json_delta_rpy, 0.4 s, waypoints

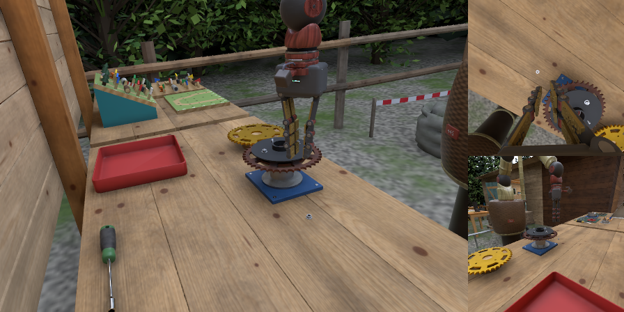R 648 247 160, 1 0 -100, 89 -45 1, 19. Base. Camera 711 878 435, 12 -90 -41, -99 -9 -8

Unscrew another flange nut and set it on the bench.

{"arm": {"position": {"x": 64.2, "y": -86.0, "z": -0.8}, "rotation": {"roll": 0.0, "pitch": 0.4, "yaw": -29.3}}, "base": {"forward": -0.1, "left": 0.2, "turn_left": 0.0}}
